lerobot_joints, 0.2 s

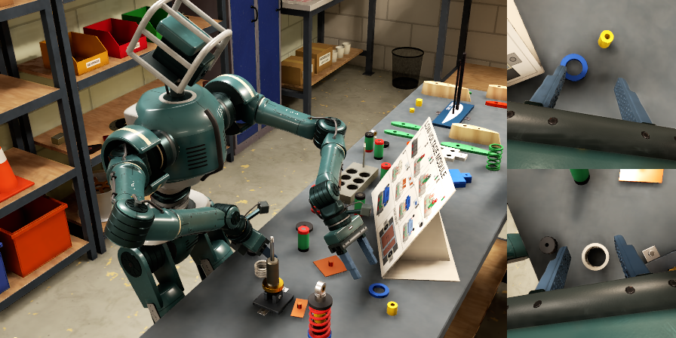R joints 99 50 -124 134 -117 32 19, 333 -66 69, 16 57 -81, 96 -27 0, 60. L joints 79 13 -90 83 -135 70 70, 597 -9 83, 60 -8 -80, -13 -99 1, 67. Torso joints 440. Base. Camera 1084 -1223 1067, -49 73 -48, 84 54 -3
{"right_j1.pos": 99.5, "right_j2.pos": 50.1, "right_j3.pos": -124.0, "right_j4.pos": 134.5, "right_j5.pos": -117.2, "right_j6.pos": 31.6, "right_j7.pos": 19.4, "right_grip.pos": 55, "left_j1.pos": 78.7, "left_j2.pos": 13.4, "left_j3.pos": -90.4, "left_j4.pos": 82.6, "left_j5.pos": -135.0, "left_j6.pos": 69.6, "left_j7.pos": 69.9, "left_grip.pos": 61, "t1.pos": 440.2, "forward.pos": 0.0, "left.pos": 0.0, "turn_left.pos": 0.0}

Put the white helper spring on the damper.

{"right_j1.pos": 99.5, "right_j2.pos": 50.1, "right_j3.pos": -124.0, "right_j4.pos": 134.4, "right_j5.pos": -117.2, "right_j6.pos": 31.6, "right_j7.pos": 19.4, "right_grip.pos": 55, "left_j1.pos": 78.3, "left_j2.pos": 9.8, "left_j3.pos": -89.7, "left_j4.pos": 75.0, "left_j5.pos": -134.1, "left_j6.pos": 72.9, "left_j7.pos": 73.1, "left_grip.pos": 61, "t1.pos": 440.3, "forward.pos": -0.1, "left.pos": 0.1, "turn_left.pos": 0.0}
